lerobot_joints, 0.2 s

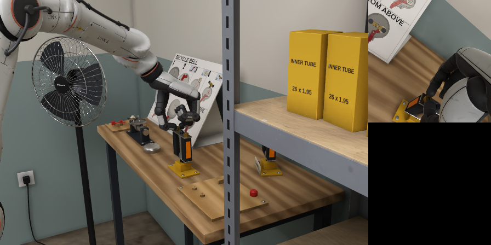R joints -16 22 90 -48 51 47, 735 117 119, 0 0 -100, 91 -42 0, 1, tips 22 50 154, 27 80 157, 9 63 105, -14 58 93, -30 57 84. Torso joints 441. Camera -137 -647 506, 73 62 -30, 64 -77 -4
{"j1.pos": -15.7, "j2.pos": 21.9, "j3.pos": 89.5, "j4.pos": -47.7, "j5.pos": 51.3, "j6.pos": 46.9, "grip.pos": 0, "thumb_x.pos": 21.8, "thumb_y.pos": 49.7, "thumb_z.pos": 154.2, "index_x.pos": 27.0, "index_y.pos": 79.8, "index_z.pos": 157.2, "middle_x.pos": 9.3, "middle_y.pos": 63.4, "middle_z.pos": 104.7, "ring_x.pos": -13.5, "ring_y.pos": 58.3, "ring_z.pos": 92.8, "little_x.pos": -30.3, "little_y.pos": 56.6, "little_z.pos": 84.2, "t1.pos": 440.9}

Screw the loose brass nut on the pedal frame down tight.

{"j1.pos": -15.8, "j2.pos": 21.9, "j3.pos": 89.5, "j4.pos": -47.8, "j5.pos": 51.3, "j6.pos": 46.9, "grip.pos": 0, "thumb_x.pos": 25.8, "thumb_y.pos": 48.7, "thumb_z.pos": 154.2, "index_x.pos": 26.0, "index_y.pos": 80.8, "index_z.pos": 157.3, "middle_x.pos": 9.3, "middle_y.pos": 63.6, "middle_z.pos": 104.7, "ring_x.pos": -13.5, "ring_y.pos": 58.3, "ring_z.pos": 93.8, "little_x.pos": -30.0, "little_y.pos": 56.6, "little_z.pos": 84.3, "t1.pos": 440.9}
